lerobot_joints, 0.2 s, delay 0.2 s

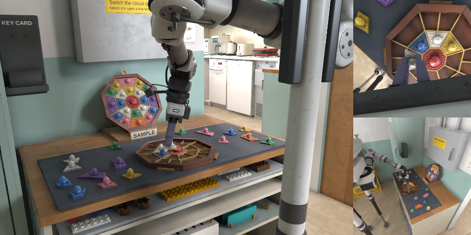R joints -100 107 109 130 102 67 -106, 530 282 76, 6 21 -98, 96 -27 0, 15. Torso joints 653. Base. Camera -309 513 365, 93 -29 -24, -30 -95 -3
{"j1.pos": -100.4, "j2.pos": 107.3, "j3.pos": 109.4, "j4.pos": 129.9, "j5.pos": 101.7, "j6.pos": 66.9, "j7.pos": -105.8, "grip.pos": 14, "t1.pos": 653.3, "forward.pos": 0.0, "left.pos": 0.0, "turn_left.pos": 0.0}

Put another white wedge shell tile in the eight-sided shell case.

{"j1.pos": -99.3, "j2.pos": 105.5, "j3.pos": 112.1, "j4.pos": 129.9, "j5.pos": 104.9, "j6.pos": 66.3, "j7.pos": -107.1, "grip.pos": 0, "t1.pos": 653.3, "forward.pos": 0.0, "left.pos": 0.0, "turn_left.pos": 0.0}
